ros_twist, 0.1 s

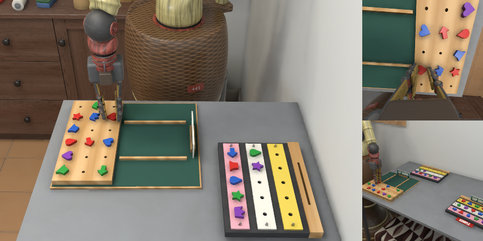R 360 -331 47, -1 0 -100, -24 -97 0, 27. Base. Camera 1393 -511 871, -72 28 -64, 35 94 1

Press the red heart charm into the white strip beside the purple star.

twist: {linear: {x: 0.000, y: 0.000, z: 0.000}, angular: {x: 0.00, y: 0.00, z: 0.00}}
gripper: {position: 0.017}
cmd_vel: {linear: {x: 0.000, y: 0.000}, angular: {z: 0.00}}
